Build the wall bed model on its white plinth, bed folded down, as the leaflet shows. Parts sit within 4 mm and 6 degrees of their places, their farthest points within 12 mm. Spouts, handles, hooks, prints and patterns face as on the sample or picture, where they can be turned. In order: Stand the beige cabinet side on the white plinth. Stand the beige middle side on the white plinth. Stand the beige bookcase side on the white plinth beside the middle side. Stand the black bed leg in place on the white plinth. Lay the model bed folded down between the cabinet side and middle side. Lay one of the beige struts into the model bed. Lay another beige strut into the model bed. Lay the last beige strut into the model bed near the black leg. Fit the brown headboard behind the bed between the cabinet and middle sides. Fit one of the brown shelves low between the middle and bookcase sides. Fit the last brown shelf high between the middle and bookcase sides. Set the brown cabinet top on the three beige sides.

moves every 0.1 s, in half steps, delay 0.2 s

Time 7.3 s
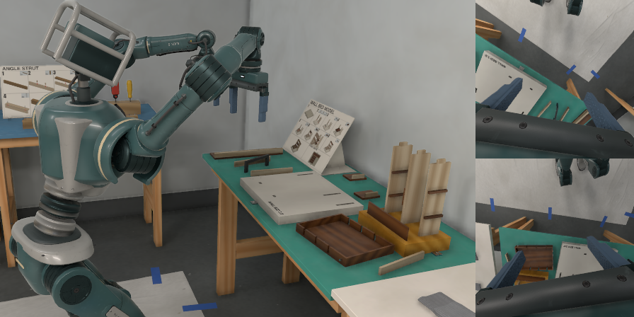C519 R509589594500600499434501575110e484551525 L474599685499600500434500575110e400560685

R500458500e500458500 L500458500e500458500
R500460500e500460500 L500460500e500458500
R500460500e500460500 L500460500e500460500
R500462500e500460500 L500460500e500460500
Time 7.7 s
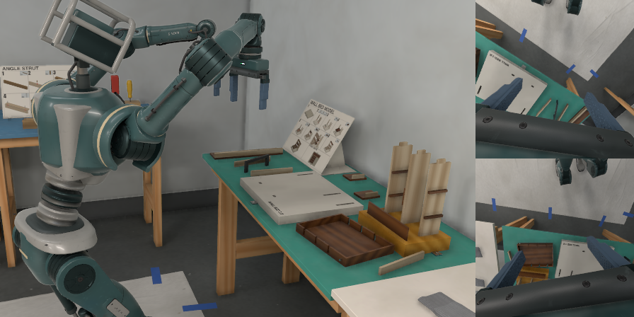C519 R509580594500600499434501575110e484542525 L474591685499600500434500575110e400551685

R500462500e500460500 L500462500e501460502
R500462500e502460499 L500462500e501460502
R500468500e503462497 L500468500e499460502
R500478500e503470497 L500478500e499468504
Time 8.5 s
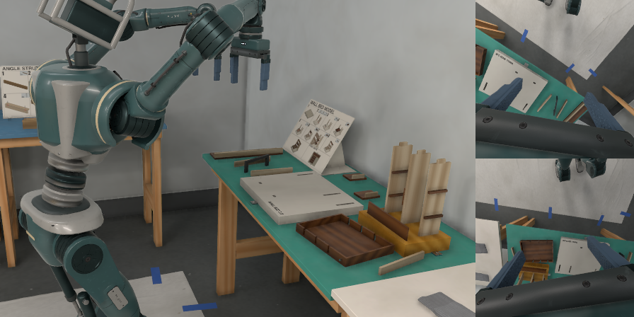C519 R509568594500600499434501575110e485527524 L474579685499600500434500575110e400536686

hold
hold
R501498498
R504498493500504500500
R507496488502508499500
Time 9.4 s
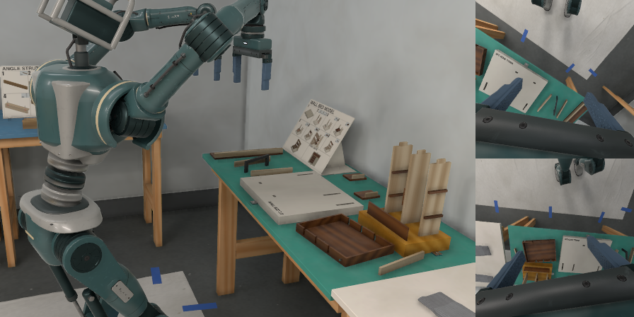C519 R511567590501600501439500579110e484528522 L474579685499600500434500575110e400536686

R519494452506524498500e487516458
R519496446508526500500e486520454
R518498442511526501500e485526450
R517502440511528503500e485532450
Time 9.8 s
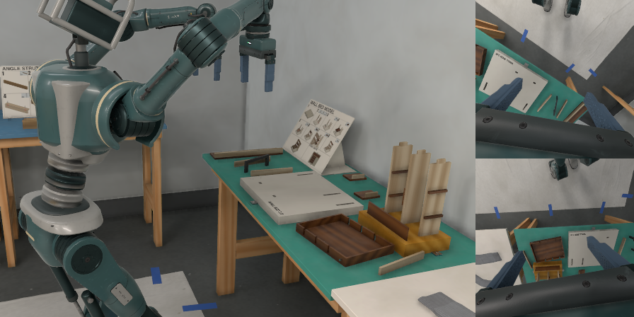C519 R515566581503600505452497587110e481530514 L474579685499600500434500575110e400536686

R517506440511528503500e487536452
R516512443512528505500e489542451
R512518444512528507500e492548452
R511524448513528509500e493552456
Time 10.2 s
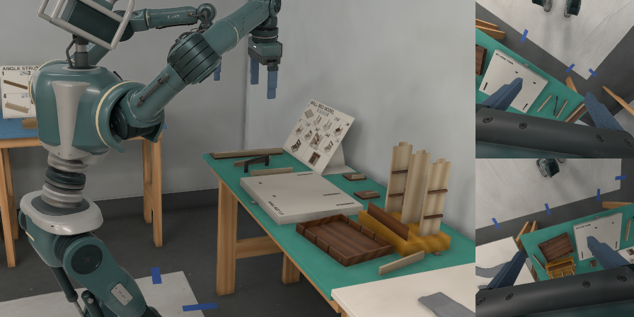C519 R518566569503599514470488595110e478537503 L474579685499600500434500575110e400536686

R509530455514526510500e496558459
R508534466514524512500
R505538475513522515500
R504540486513518515500
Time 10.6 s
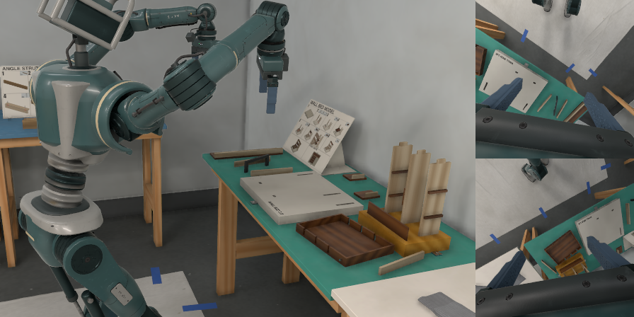C519 R520572558500597524491476597110e477549494 L474579685499600500434500575110e400536686

R502540499513516515500e517568488
R501540510510512514500e527570498
R498538521509508514500e531564507
R499536530506504513500e534556515
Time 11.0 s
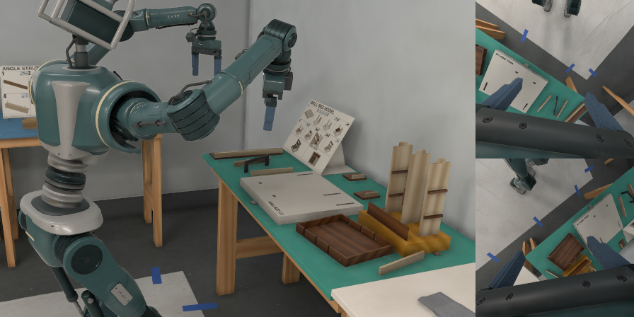C519 R521581557493594534507466594110e479563489 L474579685499600500434500575110e400536686

R497536537503498510500e538548522 L500500500
R498536540500492508500e540540528
R499532544497488505500e537532533
R497530545497484503500e538526536
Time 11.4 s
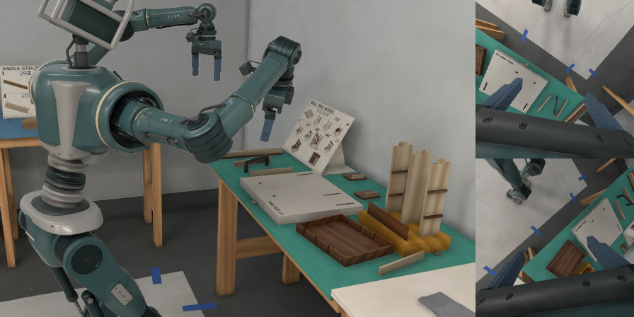C519 R520588563486592538511463592110e486575492 L474579685499600500434500575110e400536686

R495524545494482500500e535514538 Le500498500
R493520546493482498500e533506540
R494512548490482495500e534496544 Le499500498
R493510546488482493500e532490543
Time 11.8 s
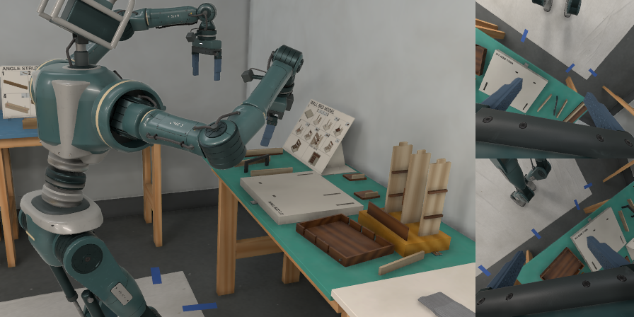C519 R520594572481592533501466594110e494581499 L474579685499600500434500575110e400536686

R495506539489484491500e526484538 Le500496500
R494504535489486491500e522482537
R495500531486488490500e519476534
R497496526486488488500e516472533
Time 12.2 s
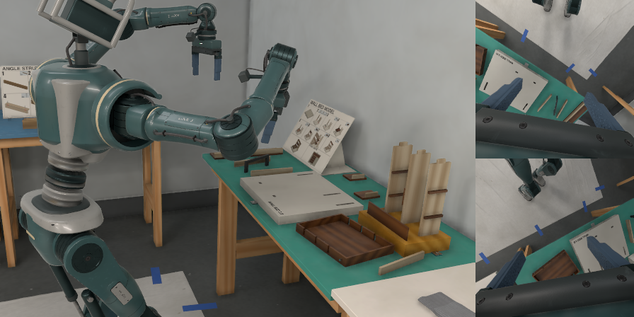C519 R518596582482596523487475596110e501579508 L474579685499600500434500575110e400535686

R498496521488490487500e513474529
R499496517488492489500e510474524
R500494515488492489500e506470521
R502492512490494488500e503470518
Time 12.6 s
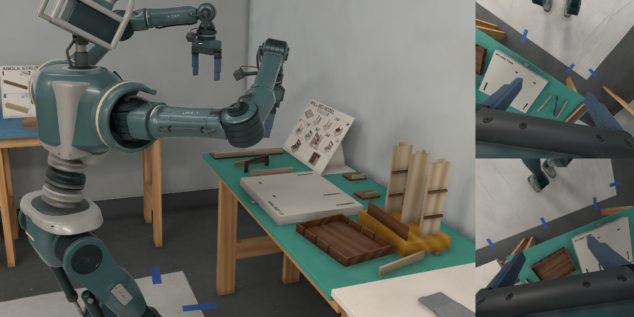C519 R518595587490599511477487596110e505572516 L474578684499600500434500575110e400536686

R500492508491496490500e503476516
R502494506491496492500e502480514
R501496504494496494500
R503496503496498493500
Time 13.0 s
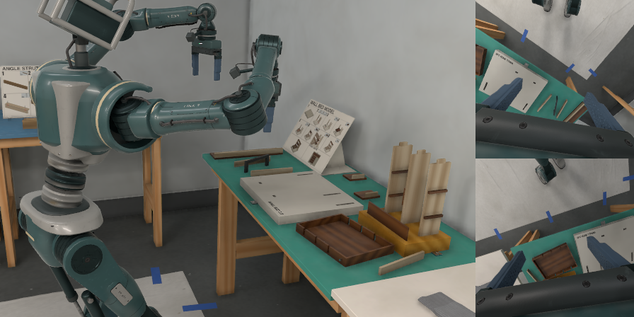C519 R518594589496600504473495596110e505568519 L474579685499600500434500575110e400536686

R502496501496500495500
hold
Re498492499
hold
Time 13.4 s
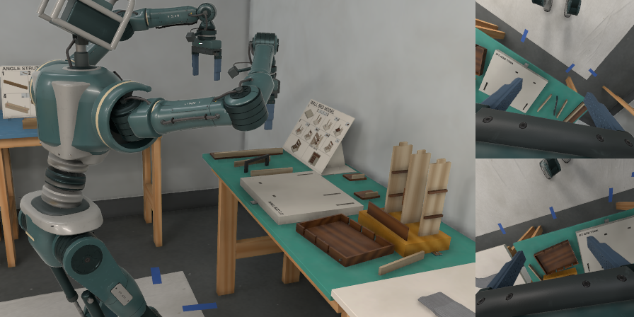C519 R519593590500600500472500596110e506566521 L474579685499600500434500575110e400536686

hold
R500500500
B501500500
B506501497
B516501492
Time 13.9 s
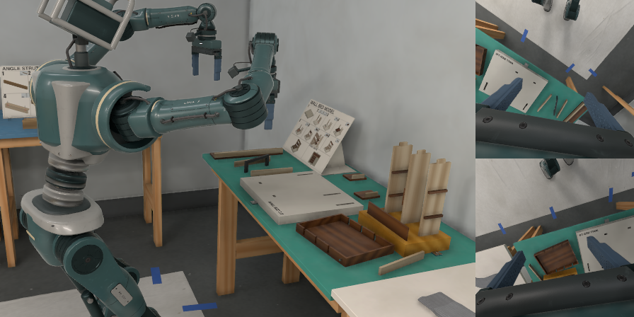C519 R519593590500600500472500596110e505565521 L474579685499600500434500575110e400536686

B529502486
B540503482
B549504477
B556504473
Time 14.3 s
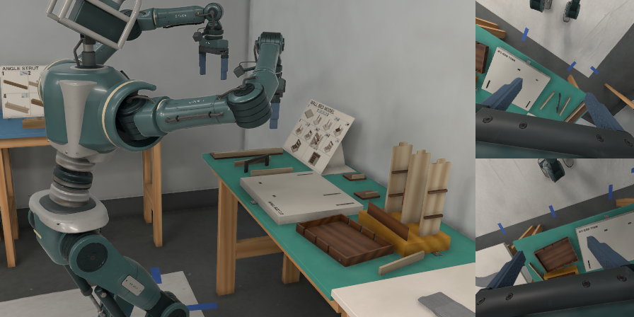C519 R524593592500600500475500597110e508565523 L482578688500600500436500577110e406536690

B561504471
B565504469
B567504468
B568503468
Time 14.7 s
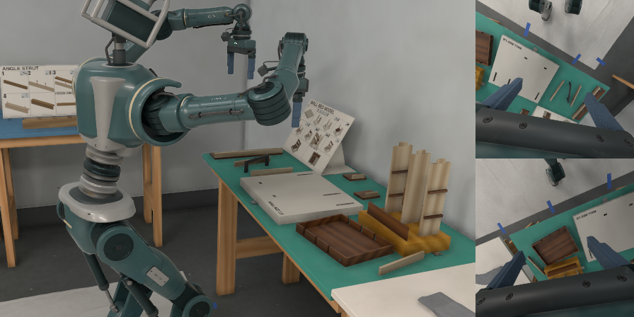C519 R545593599500600500484500599110e523565532 L512579699499600500443500582110e438536708

R500500500 B565503469
B560504471
B554504474
B546503478
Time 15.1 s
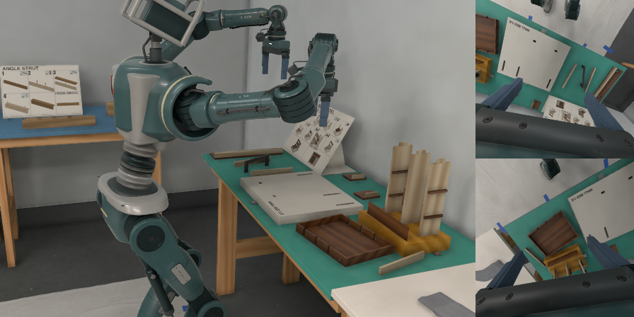C519 R563593603500600500492500600110e535565537 L539579705499600500450500587110e462536719

B537502483
B527502488
B515502493
hold
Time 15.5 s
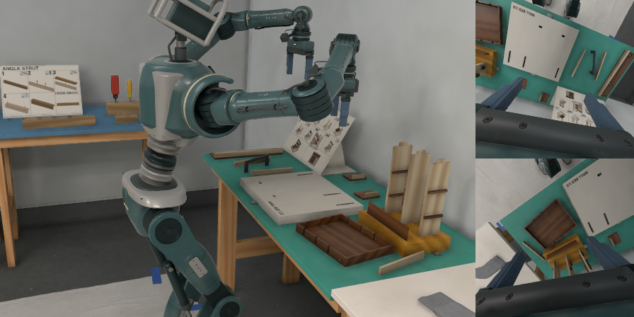C519 R578593606500600500498500600110e546565542 L559579709499600500456500590110e486536728

B500500499
B501500499
B503500499
B504500499
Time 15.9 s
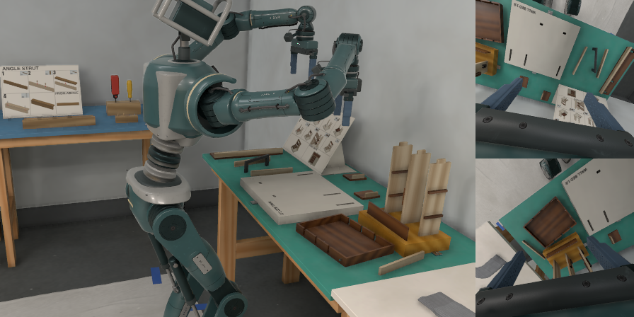C519 R579593606500600500499500600110e548565543 L561578709499600500456500590110e490536730

B505500498
B506501497
B507501497
B507501497
